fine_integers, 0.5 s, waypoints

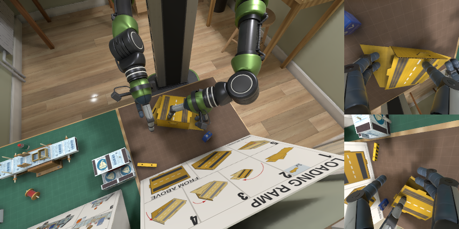R 490 -236 869, 42 -2 -91, -89 -18 -41, 64, tips 0 -42 146, 12 41 147, -12 37 146. L 501 -107 836, -8 -32 -94, -26 -91 33, 91, tips 0 53 145, 12 -54 147, -12 -54 146. Base. Camera 733 -212 1372, -43 11 -90, 24 97 0
48984,-23578,86923,-21716,18232,-5053,6351,0,-4173,14560,1151,4115,14682,-1152,3662,14613,50060,-10671,83562,27772,-3834,-542,9060,0,5349,14504,1152,-5437,14653,-1152,-5404,14645,0,0,0

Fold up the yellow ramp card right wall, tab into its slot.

50081,-21067,87795,-21523,18327,-5051,6270,0,-4197,14561,1151,4200,14689,-1152,3500,14715,49638,-10732,82705,27446,-3830,-676,8736,0,5346,14498,1151,-5254,14748,-1152,-4965,14748,1,-11,0
